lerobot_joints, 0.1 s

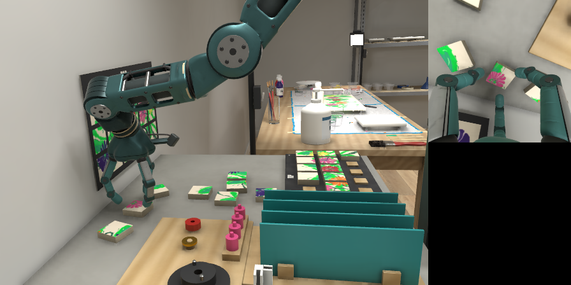R joints -2 33 48 -39 -91 -75, 537 -51 39, 0 0 -100, 16 99 0, 64, tips 0 -40 152, 35 20 152, -35 20 152. Torso joints 838. Base. Camera 208 659 366, 19 -94 -27, -98 -19 -5
{"j1.pos": -2.3, "j2.pos": 32.9, "j3.pos": 48.3, "j4.pos": -38.9, "j5.pos": -90.5, "j6.pos": -75.5, "grip.pos": 44, "thumb_x.pos": 0.0, "thumb_y.pos": -40.3, "thumb_z.pos": 152.4, "index_x.pos": 35.1, "index_y.pos": 20.2, "index_z.pos": 152.2, "middle_x.pos": -35.2, "middle_y.pos": 20.3, "middle_z.pos": 152.2, "t1.pos": 837.9, "forward.pos": 0.0, "left.pos": 0.0, "turn_left.pos": 0.0}

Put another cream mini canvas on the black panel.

{"j1.pos": -2.3, "j2.pos": 33.8, "j3.pos": 43.7, "j4.pos": -39.0, "j5.pos": -87.6, "j6.pos": -73.4, "grip.pos": 44, "thumb_x.pos": 0.0, "thumb_y.pos": -40.3, "thumb_z.pos": 151.9, "index_x.pos": 35.0, "index_y.pos": 19.8, "index_z.pos": 152.2, "middle_x.pos": -35.7, "middle_y.pos": 20.0, "middle_z.pos": 152.2, "t1.pos": 837.9, "forward.pos": -0.2, "left.pos": 0.0, "turn_left.pos": 0.0}
